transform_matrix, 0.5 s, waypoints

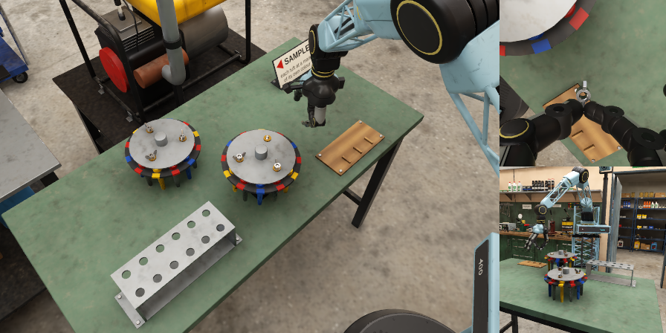R 602 -438 183, 1 -2 -100, 45 -89 3, 0, tips 0 -11 175, 30 97 175, 0 11 177, -30 105 172. Base. Camera 499 382 1036, 21 -56 -80, -94 -35 0
matrix: 0.893 0.450 0.011 0.602 0.450 -0.893 -0.023 -0.438 -0.001 0.026 -1.000 0.183; gripper: 0.000; thumb: 0.000 -0.011 0.175; index: 0.030 0.097 0.175; middle: 0.000 0.011 0.177; ring: -0.030 0.105 0.172
base: 0.000 0.000 0.000

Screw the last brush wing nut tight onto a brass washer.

matrix: 0.995 0.103 0.011 0.673 0.104 -0.992 -0.065 -0.367 0.004 0.065 -0.998 0.218; thumb: 0.000 -0.003 0.172; index: 0.030 0.094 0.176; middle: 0.000 -0.002 0.172; ring: -0.030 0.100 0.175
